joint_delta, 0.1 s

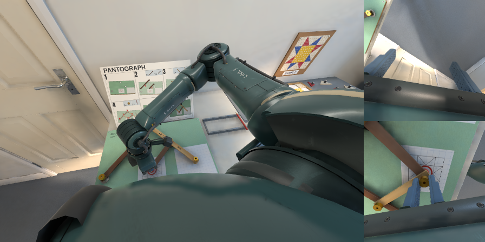R joints 89 23 -111 119 -102 72 -166, 318 -49 61, 0 0 -100, -100 8 0, 19. L joints 125 69 -104 100 -75 106 -149, 415 379 330, 0 0 -100, 0 100 0, 110. Torso joints 447. Base. Head -35 49. Camera 94 -44 532, 54 -37 -75, -57 -82 0

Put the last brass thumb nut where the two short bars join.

R494499495497492496500481 B500500500
